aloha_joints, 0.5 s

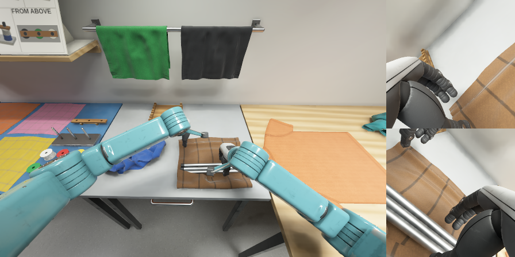R joints 40 26 -49 121 10 -96 55, 478 -114 800, 0 0 -100, 100 -1 0, 51, tips 15 14 125, 21 80 126, 4 80 125. L joints 67 14 -67 87 23 -83 62, 592 33 814, 0 0 -100, -100 1 0, 40, tips 15 -20 124, 21 -74 125, 4 -76 125. Torso joints 234. Base. Head 0 45. Camera 180 0 1291, 71 0 -71, 0 -100 0
[1.173, 0.241, -1.168, 1.525, 0.408, -1.442, 1.081, 0.42, 0.015, -0.020, 0.124, 0.021, -0.074, 0.125, 0.004, -0.076, 0.125, 0.692, 0.451, -0.859, 2.115, 0.167, -1.676, 0.952, 0.53, 0.015, 0.014, 0.125, 0.021, 0.080, 0.126, 0.004, 0.080, 0.125, 0.234, 0.000, 0.000, 0.000, 0.001, 0.785]

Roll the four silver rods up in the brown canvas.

[1.094, 0.311, -1.201, 1.810, 0.352, -1.600, 1.199, 0.34, 0.015, -0.026, 0.124, 0.021, -0.070, 0.125, 0.004, -0.072, 0.125, 0.641, 0.534, -0.820, 2.224, 0.194, -1.692, 0.955, 0.43, 0.015, 0.018, 0.124, 0.021, 0.076, 0.125, 0.004, 0.077, 0.125, 0.234, 0.000, 0.000, 0.000, 0.003, 0.784]
